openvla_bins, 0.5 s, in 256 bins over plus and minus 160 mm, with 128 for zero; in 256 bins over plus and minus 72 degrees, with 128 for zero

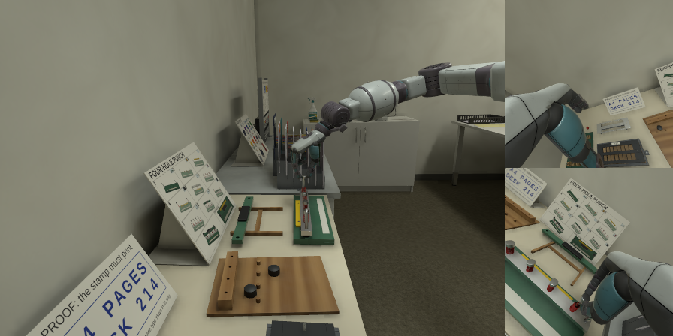R 193 23 1211, 0 97 26, -100 2 -6, 5, tips 22 39 153, 24 73 155, 9 56 79. L 106 -217 358, 4 96 26, 98 -9 18, 119, tips 22 14 152, 30 -130 154, 6 -130 154. Camera 479, -4 -96 -26

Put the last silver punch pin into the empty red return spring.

128 138 131 129 128 128 0 128 128 128 128 128 128 128 128 128 128 128 128 128 128 128 255 128 128 128 128 128 128 128 128 128
